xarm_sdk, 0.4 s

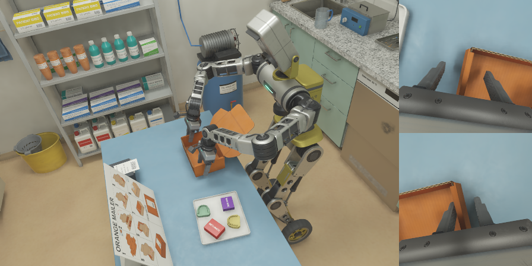R 505 -116 51, 28 0 -96, 0 -100 0, 35. L 505 111 51, 28 0 -96, 0 -100 0, 78. Base. Camera 708 1111 1165, -16 -73 -66, -95 30 -11
right.set_servo_cartesian([504.9, -116.0, 50.6, -179.8, -16.2, -0.2])
right.set_gripper_position(273)
left.set_servo_cartesian([505.3, 111.2, 50.7, 180.0, -16.3, 0.3])
left.set_gripper_position(601)
base.move(0.0, 0.0, 0.0)

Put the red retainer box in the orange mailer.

right.set_servo_cartesian([504.3, -131.0, 110.7, -180.1, -13.3, -0.2])
left.set_servo_cartesian([500.0, 146.4, 111.1, 180.2, -16.0, 3.6])
left.set_gripper_position(659)
